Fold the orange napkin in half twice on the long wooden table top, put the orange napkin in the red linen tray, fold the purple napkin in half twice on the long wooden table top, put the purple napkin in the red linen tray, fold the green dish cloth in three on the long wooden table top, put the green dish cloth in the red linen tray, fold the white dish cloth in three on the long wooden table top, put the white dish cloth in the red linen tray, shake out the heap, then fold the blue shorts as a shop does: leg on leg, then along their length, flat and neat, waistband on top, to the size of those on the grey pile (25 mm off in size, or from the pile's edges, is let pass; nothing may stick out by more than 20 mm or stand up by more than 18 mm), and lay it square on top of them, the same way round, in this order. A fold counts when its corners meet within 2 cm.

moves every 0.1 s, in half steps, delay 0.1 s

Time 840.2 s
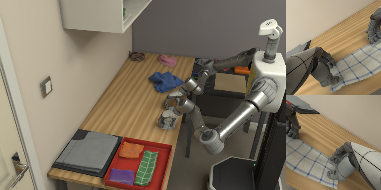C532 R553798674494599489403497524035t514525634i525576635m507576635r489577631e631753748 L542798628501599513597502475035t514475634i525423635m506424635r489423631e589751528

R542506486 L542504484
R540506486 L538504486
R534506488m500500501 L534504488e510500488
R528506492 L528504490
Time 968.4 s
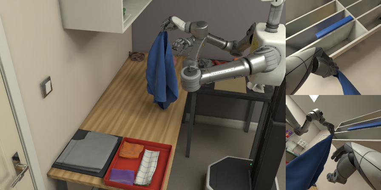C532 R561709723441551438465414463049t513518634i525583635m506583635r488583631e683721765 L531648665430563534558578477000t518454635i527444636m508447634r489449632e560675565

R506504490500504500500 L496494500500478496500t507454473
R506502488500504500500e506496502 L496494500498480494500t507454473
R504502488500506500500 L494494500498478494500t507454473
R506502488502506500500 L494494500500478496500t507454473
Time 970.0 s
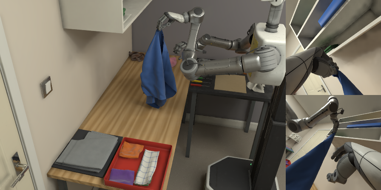C532 R563714716432552448458415469049t513518634i525583635m506583635r488583631e692717768 L524646666432573492572568515000t518454635i527444636m508447634r489449632e569687612

R504504488502506500500 L494496500498478496500t507454473e530508558
R504504488 L494494502498478496500t507454473e528500554
R506504490500506500500 L494494502500480496500t507454473e526496550
R506502488500506500500 L492494500500480496500t507454473e524494544
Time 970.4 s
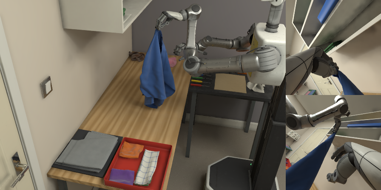C532 R563715715431553451457415470049t513518634i525583635m506583635r488583631e693713771 L522645666437576482571565525000t518454635i527444636m508447634r489449632e575688623

R506502488502506500500 L494494498500478498500t507454473e522490542
R504502486502506500500 L494494498500478498500t507454473e520486538
R504502488500506500500 L492494500500480496500t507454473e520482538
R504502488500504500500 L494494500500482496500t507454473e520482536
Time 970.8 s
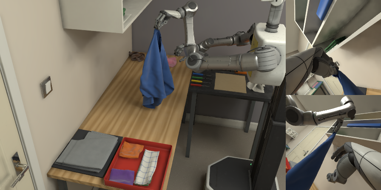C532 R564716713429553454455415471049t513518634i525583635m506583635r488583631e691702777 L520645666443577473569563536000t518454635i527444636m508447634r489449632e580685631

R504500488500504500500 L496496500500482496500t507454473e518482532
R504500490502504500500 L498494498498486498500t507454473
R504500492 L498496498498490498500t507454473e512488518
R504498494500502500500 L500496496500494500500t507454473
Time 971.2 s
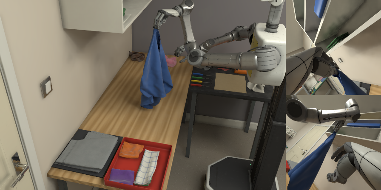C532 R564717712427553457455415472049t513518634i525583635m506583635r488583631e689695780 L519645667448579466566562542000t518454635i527444636m508447634r489449632e582682636

Lt507454473
R502496496 Lt507454473
Lt507454473
Lt507454473
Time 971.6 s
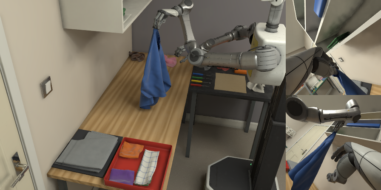C532 R564717712427553457454415473049t513518634i525583635m506583635r488583631e689694780 L519645667448578466566562543000t518454635i527444636m508447634r489449632e583682637

L502496496500498500500t507454473
Lt507454473
Lt507454473
L504498496502500500500t507454473
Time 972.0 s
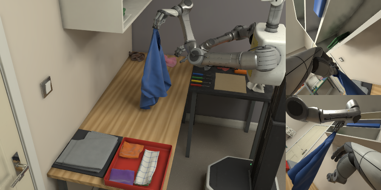C532 R564717712427553457454415473049t513518634i525583635m506583635r488583631e689695780 L519644667449578465565562543000t518454635i527444636m508447634r489449632e583681637

Lt507454473
Lt507454473
Lt507454473
Lt507454473
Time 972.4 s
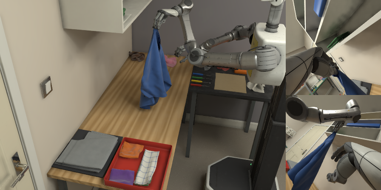C532 R564717712427553457454415473049t513518634i525583635m506583635r488583631e689695780 L519645667449579466566562544000t518454635i527444636m508447634r489449632e583682637

Lt507454473
Lt507454473
Lt507454473
Lt507454473
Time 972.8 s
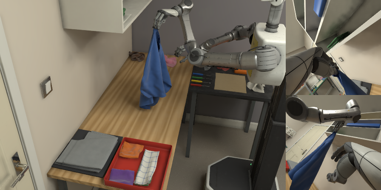C532 R564717712427553457454415473049t513518634i525583635m506583635r488583631e689695780 L519645667449579466566562544000t518454635i527444636m508447635r489449632e583682637

Lt507454473
Lt507454473
Lt507454473
Lt507454473
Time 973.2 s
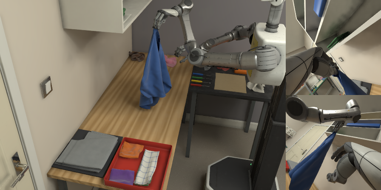C532 R564717712427553457454415473049t513518634i525583635m506583635r488583631e689695780 L519645667449579466566562544000t518454635i527444636m508447635r489449632e583682637

Lt507454473
Lt507454473
Lt507454473
Lt507454473
R504500488500502500500 Lt507454473
R508504478500504502500 Lt507454473
R514508468500508502500 L502496496t507454473
R518512460500512504500 Lt507454473
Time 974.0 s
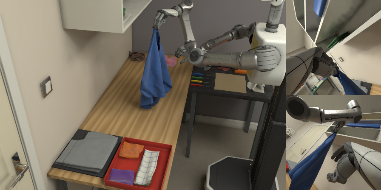C532 R566718709425552459454415475049t513518634i525583635m506583635r488583631e686692781 L519645667449579466566562543000t518454635i527444636m508447635r489449632e583682637

R518514452500514504500 Lt507454473
R518516446498516504500 Lt507454473
R516516444498518504500 Lt507454473
R514516446500518502500 Lt507454473
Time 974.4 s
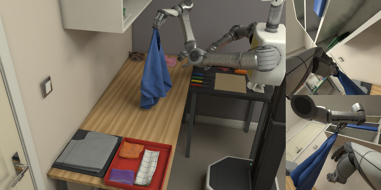C532 R568722699419549468454413481049t513518634i525583635m506583635r488583631e681696780 L519645667449579466566562544000t518454635i527444636m508447635r489449632e583682637

R510514448500516502500 Lt507454473
R506512448498516504500 Lt507454473
R500512448498518504500 Lt507454473
R498510448500518502500 Lt507454473
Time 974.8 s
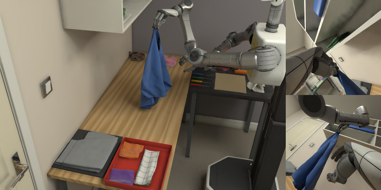C532 R569725689415547478454412488049t513518634i525583635m506583635r488583631e676709773 L519645667449579466566562544000t518454635i527444636m508446635r489449632e583682637

R496508448502518502500 Lt507454473
R496508450500520502500 Lt507454473
R494510450500520502500 Lt507454473
R494508452500520502500 Lt507454473
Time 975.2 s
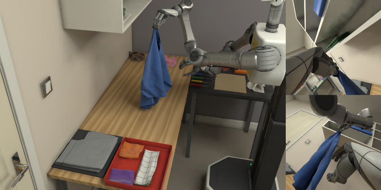C532 R567727679412546491454411495049t513518634i525583635m506583635r488583631e670723762 L519645667449579466566562544000t518454635i527444636m508447635r489449632e583681637

R494508450500520502500 Lt507454473
R492506452500520502500 Lt507454473
R490506454500518502500 Lt507454473
R490504460502516502500 Lt507454473
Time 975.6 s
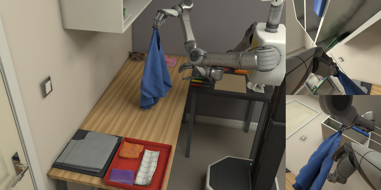C532 R565729670411545503455411502049t513518634i525583635m506583635r488583631e666737746 L519645667449579466566562544000t518454635i527444636m508446635r489449632e583681637

R492502468502512502500 Lt507454473
R494500476500510502500 Lt507454473
R498500486 Lt507454473
R500498492 Lt507454473
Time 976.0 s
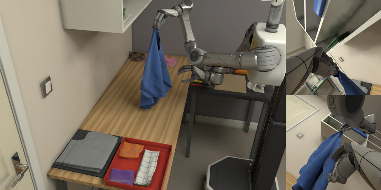C532 R563729666411544510456410504049t513518634i525583635m506583635r488583631e664742737 L519645667449579466566562544000t518454635i527444636m508446635r489449632e583681637

Lt507454473
R502498498 Lt507454473
Lt507454473
Lt507454473
Lt507454473
R500500498 Lt507454473
Lt507454473
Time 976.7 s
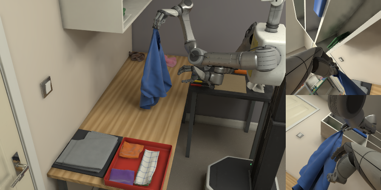C532 R563729665411544510456410504049t513518634i525583635m506583635r488583631e663742737 L519645667449579466566562544000t518454635i527444636m508446635r489449632e583681637

Lt507454473
Lt507454473
Lt507454473
R504498500 L498496492t507454473
R506496504500498500500 L488496482t507454473e486498482
R508496510 L476498468500502502500t507454473e472500466
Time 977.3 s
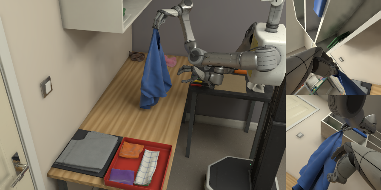C532 R563730666411544510456410504049t513518634i525583635m506583635r488583631e664741738 L518645666449579466566562543000t518454635i527444636m508446635r489449632e582681636

R508494516500496498500 L462498454500504502500t507454473e462500450
R510494520500494498500 L452498444500504502500t507454473e460500442
R512494524500492498500 L448498440500504502500t507454473e466504442
R514494528500492500500 L448502440500504502500t507454473
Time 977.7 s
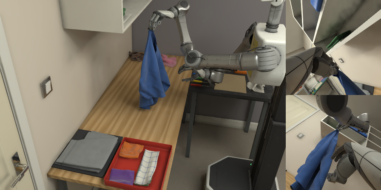C532 R565729670411545506455411503049t513518634i525583635m506583635r488583631e666737745 L509645657447578466566563541000t518454635i527444636m508446635r489449632e574682624

R516494528500492500500 L450502444500506502500t507454473
R514496530502494498500 L454502446498506504500t507454473
R512494528502494498500 L460504450t507454473
R512494528500492498500 L464506454500504502500t507454473e482508454
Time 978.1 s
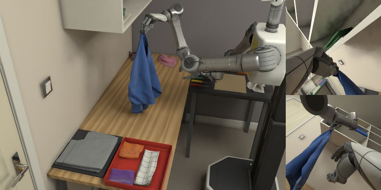C532 R567728676411546502454411500049t513518634i525583635m506583635r488583631e670731754 L498646646445577468567564538000t518454635i527444636m508447635r489449632e570685616

R512496526500492498500 L468506458500506504500t507454473e484510454
R512496526500492500500 L474506464498506504500t507454473e490514462
R512496528500492500500 L480508470500506502500t507454473e494514472
R512496528500494498500 L486510478500504502500t507454473
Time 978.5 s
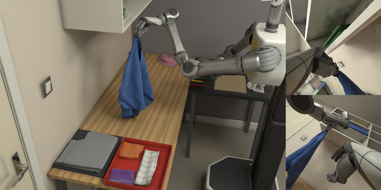C532 R570728682412547496453412498049t513518634i525583635m506583635r488583631e674723763 L490648638442575469567566535000t518454635i527444636m508447635r489449632e567688607

R510496528500494498500 L492510484500504504500t507454473
R510496528500492498500 L496514488498506504500t507454473
R510496526500492500500 L500522492498506502500t507454473
R510496526500492500500 L504532496500506500500t507454473
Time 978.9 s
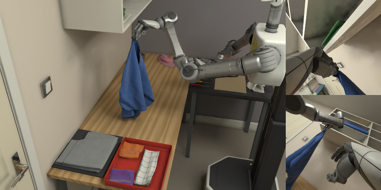C532 R572727689413548491452412495049t513518634i525583635m506583635r488583631e678715769 L488651636439574471567567532000t518454635i527444636m508446635r489449632e568692604

R510498526502492498500 L508548498502506500500t507454473
R508498526502492498500 L510558500500508500500t507454473
R508498526500494498500 L512564502500508500500t507454473
R508498528500494498500 L514562502500506500500t507454473
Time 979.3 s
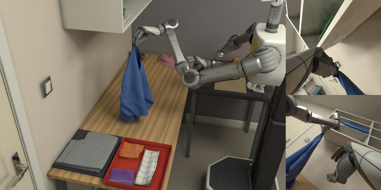C532 R573727695414549487452413492049t513518634i525583635m506583635r488583631e682707775 L489662636438574474569567528000t518454635i527444636m508446635r489449632e572702600

R508498526500492498500 L516554504500506500500t507454473
R508498526500492500500 L520546506500510500500t507454473e518536482
R506498526500492500500 L524538508500512500500t507454473e518534480
R506498526500492498500 L530534510500512500500t507454473e520534484
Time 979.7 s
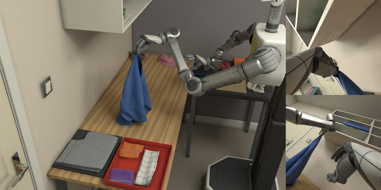C532 R575727701415550482451413489049t513518634i525583635m506583635r488583631e686700778 L492674638436574478570567524000t518454635i527444636m508446635r489449632e576711596

R506498526500494498500 L538532514502514498500t507454473
R504498528502492500500 L546530518500514498500t507454473
R504500526502490500500 L550528520500514500500t507454473e516528482
R504502526500492498500 L552526522500514500500t507454473e508518472
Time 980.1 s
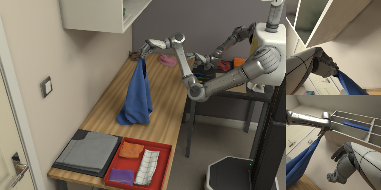C532 R575727707417551477451414486049t513518634i525583635m506583635r488583631e690694781 L501681642435574484572567517000t518454635i527444636m508446635r489449632e581719594

R504504526500492498500 L554524520500514500500t507454473e512518478
R504506526502490498500 L554522520500514498500t507454473e520524490
R506508526502490498500 L552520520502514498500t507454473e522526496
R504510526502492498500 L550518520502514498500t507454473
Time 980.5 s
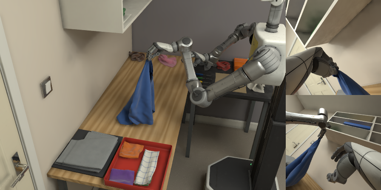C532 R576729712420552471451415482049t513518634i525583635m506583635r488583631e694690781 L512687648433574491573567509000t518454635i527444636m508446635r489449632e584723590

R504512526502492498500e520506496 L550516518500514500500t507454473
R502512526500492498500 L550514516500514500500t507454473
R504512524500490498500 L550516516500514498500t507454473
R502512524502490498500 L550514518500516498500t507454473
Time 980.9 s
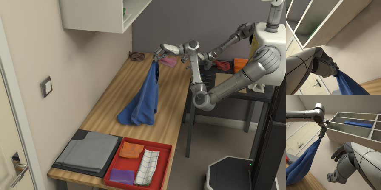C532 R577731718423554466451416478049t513518634i525583635m506583635r488583631e699691781 L522691652433574498574567502000t518454635i527444636m508446635r489449632e589729589

R502516526502492498500 L552514518500516500500t507454473
R500516524500492498500 L552512516500514500500t507454473e518518492
R500516524500492498500 L552512516500514500500t507454473e516516494
R502516524502492498500 L552510516500516500500t507454473e516516496
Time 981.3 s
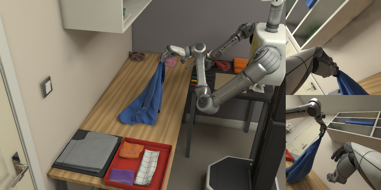C532 R577735724426556461451417474049t513518634i525583635m506583635r488583631e697689781 L532694657433574505574567494000t518454635i527444636m508446635r489449632e594733588

R502518524502490498500 L554510518500516498500t507454473e518516498
R500518522500490498500 L552506516500514498500t507454473e518514502
R500516520500492500500 L548504514502512500500t507454473e516512500
R500514518500494500500 L542504512500512500500t507454473
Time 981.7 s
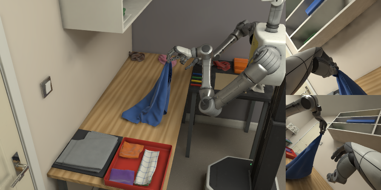C532 R577740729430557457452418470049t513518634i525583635m506583635r488583631e693686783 L543696661434574512573567486000t518454635i527444636m508446635r489449632e598736587

R502510514502494498500 L534502508500510500500t507454473
R502506508 L524500504500506498500t507454473
L512498500t507454473
Lt507454473
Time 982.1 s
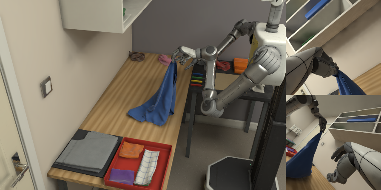C532 R577742732432558455452418468049t513518634i525583635m506583635r488583631e691685783 L549697663435574516572567482000t518454635i527444636m508446635r489449632e599737588

Lt507455473
Lt507455473
Lt507454473
Lt507454473
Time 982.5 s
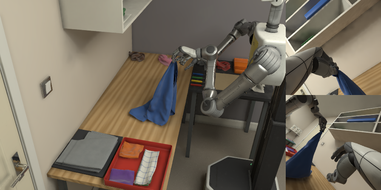C532 R577742732432558455452418468049t513518634i525583635m506583635r488583631e691685783 L549697663435575516572567482000t518454635i527444636m508446635r489449632e599737588

Lt507454473
Lt507455473
Lt507455473
Lt507454473
Lt507454473
Lt507454473
Lt507454473
Lt507455473
R500498496498500500500 L502496498t507455473
R500498492496502500500 L498492498t507454473
R498496486494506500500 L494488500500502502500t507454473
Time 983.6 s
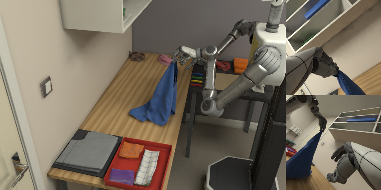C532 R577742732432557455452418469049t513518634i525583635m506583635r488583631e691685783 L549697663435575516572567482000t518454635i527444636m508446635r489449632e599737588

R496496482492508500500 L490484502t507454473
R496496478488510500500 L486480502t507454473
R496498476486512500500 L482478504502500500500t507454473
R496498472486514500500 L482478504t507454473e476480506
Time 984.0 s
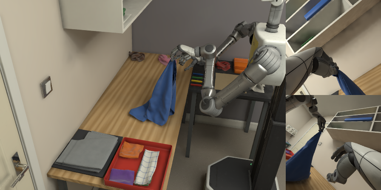C532 R576742729429554455450416478049t513518634i525583635m506583635r488583631e694691781 L546694664435574516572567481000t518454635i527444636m508446635r489449632e596735590

R494498472486516498500 L480476504t507454473e460468494
R494496472486514498500 L480474502500500502500t507454473e456464490
R494496472486514500500 L480474502t507454473e466470498
R494498472486514500500 L482476504t507454473
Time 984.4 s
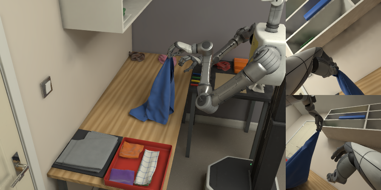C532 R574741723425550457448415493049t513518634i525583635m506583635r488583631e697701777 L541689666435574516571567481000t518454635i527444636m508446635r489449632e589728589

R496498472486514500500 L482476504502500502500t507454473e480480504
R496496472486514500500 L482474506t507454473e468468494
R494498472484514498500 L480476504t507454473e464462490
R492498472484514498500 L480476502t507454473e472470496
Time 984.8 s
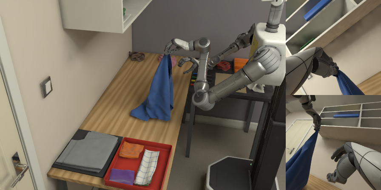C532 R572741718421545459447415508049t513518634i525583635m506583635r488583631e698709772 L537685668434573516571568482000t518454635i527444636m508446635r489449632e583722589

R494498472486514498500 L482476502500502502500t507454473
R494496472486514500500 L482474504t507454473
R494496474486514500500 L482474504t507454473
R494498472486514500500 L482476504t507454473
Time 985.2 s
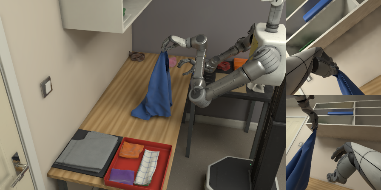C532 R570741713417542463448417523049t513518634i525583635m506583635r488583631e697716768 L532680669434573517570568481000t518454635i527444636m508446635r489449632e580718590

R494496472486514498500 L482476504t507454473
R494496472486514498500 L480474502502500502500t507454473
R494498472486514500500 L480474502t507454473
R494498472484514500500 L482476504t507454473
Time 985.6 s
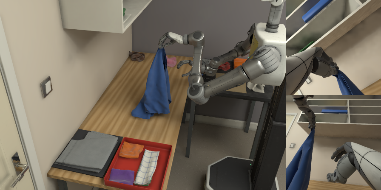C532 R568741708414539468451421537049t513518634i525583635m506583635r488583631e694723763 L527676670433573517570569482000t518454635i527444636m508446635r489449632e577714592

R494498472484514498500 L482476504500500502500t507454473
R494498472486514498500 L482476504t507454473
R494496472486514500500 L482474504t507454473e486478502
R494496472486514500500 L482474504t507454473e484478498
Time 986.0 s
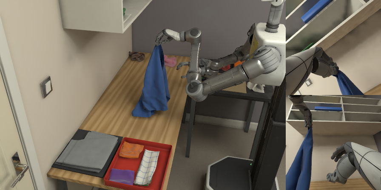C532 R566741703411536473455426551049t513518634i525583635m506583635r488583631e692731756 L523671672433572517570569482000t518454635i527444636m508446635r489449632e575710594

R494496470486514500500 L480476502502500502500t507454473
R494496470484514500500 L482476502t507454473
R494496472484514498500 L482476504t507454473
R494498472486514498500 L482474504t507454473
